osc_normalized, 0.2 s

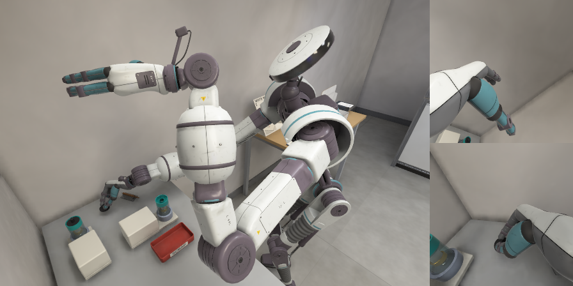R 994 104 58, 46 54 -71, 76 -65 0, 1, tips 21 42 153, 24 71 155, 9 54 82. L 694 345 766, 87 -47 -15, -48 -87 -7, 119, tips 21 14 152, 30 -130 154, 6 -130 154. Base. Camera 390 896 923, 4 -84 -53, -100 -3 -2

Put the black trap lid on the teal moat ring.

[-0.181, 0.028, 0.200, 0.000, 0.000, 0.000, 0.99, 0.000, 0.000, 0.000, 0.000, 0.000, 0.000, 0.001, 0.001, -0.012, 0.000, 0.000, 0.000, 0.000, 0.000, 0.000, -1.00, 0.000, 0.000, 0.000, 0.000, 0.000, 0.000, 0.000, 0.000, 0.000, 0.000, 0.000, 0.000]
